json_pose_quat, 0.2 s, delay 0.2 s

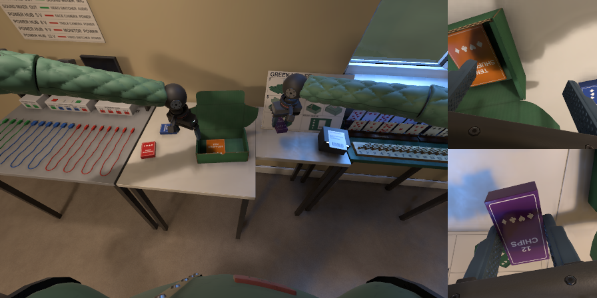R 775 -253 165, 14 2 -99, -13 99 0, 45. L 723 156 157, 12 -7 -99, 44 90 -1, 98. Base. Head 0 50. Camera 142 -1 753, 64 0 -77, 0 -100 0
{"right": {"position": [0.775, -0.253, 0.165], "rotation": [0.071, -0.066, 0.995, 0.003], "gripper": 0.045}, "left": {"position": [0.723, 0.156, 0.157], "rotation": [0.068, 0.226, 0.972, -0.019], "gripper": 0.098}, "base": [0.000, 0.000, 0.000], "head": [-0.002, 0.872]}

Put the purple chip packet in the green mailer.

{"right": {"position": [0.761, -0.140, 0.169], "rotation": [0.070, -0.039, 0.997, 0.000], "gripper": 0.041}, "left": {"position": [0.780, 0.258, 0.149], "rotation": [0.060, 0.466, 0.882, -0.033]}}
